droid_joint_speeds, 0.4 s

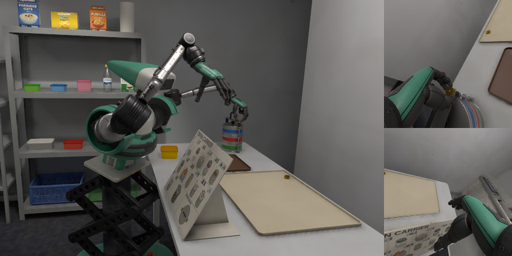R joints 130 37 -57 97 81 -115 55, 494 -137 1170, 0 0 -100, 100 0 0, 96, tips 15 -12 123, 21 106 124, 4 106 125, -13 107 122, -28 104 102. L joints 82 112 -55 83 111 -69 -23, 395 662 962, 0 0 -100, -100 -8 0, 19, tips 16 -31 124, 24 -65 125, 6 -65 125, -10 -40 61, -21 -39 56. Torso joints 127. Base. Camera 866 -1206 1312, -38 90 -21, 92 39 3

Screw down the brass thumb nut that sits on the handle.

[0.00, 0.00, 0.00, 0.00, 0.00, 0.00, 0.00, 0.00, 0.000, 0.000, 0.000, 0.000, 0.000, 0.000, 0.000, 0.000, 0.000, 0.000, 0.000, 0.000, 0.000, 0.000, 0.000, -0.12, 0.16, 0.03, 0.25, -0.19, 0.23, 0.59, 0.74, 0.001, 0.021, 0.003, 0.000, -0.016, 0.002, 0.000, -0.016, 0.003, 0.000, 0.000, 0.004, -0.001, 0.000, 0.004, -0.001, 0.000, 0.000, 0.000]
